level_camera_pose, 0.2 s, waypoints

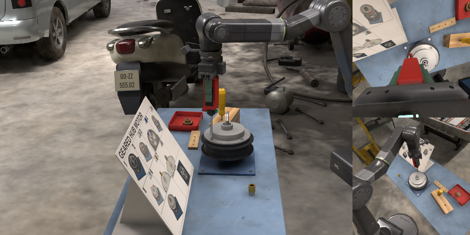R 88 540 1487, -1 100 0, 37 0 93, 42. Base. Camera 806, -2 38 92, 100 4 0
R522635622499600500537500593042 B500500500

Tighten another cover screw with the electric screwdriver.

R522637622500600500537500593032
